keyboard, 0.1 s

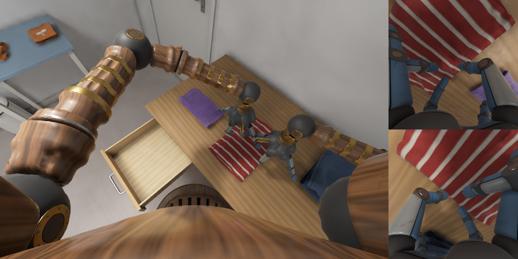R 354 774 250, -2 100 -4, 78 4 62, 43, tips 0 -31 179, 147 -3 157, 0 31 179, -145 0 159. L 220 768 396, 6 100 -1, -79 4 -61, 44, tips 0 31 179, 143 -4 160, 0 -32 179, -140 0 163. Base. Head 0 63. Camera 1591, 0 89 45, 100 0 0

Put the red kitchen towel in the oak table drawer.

R> e3 x1 index 1 0 -2 L> e3 x1
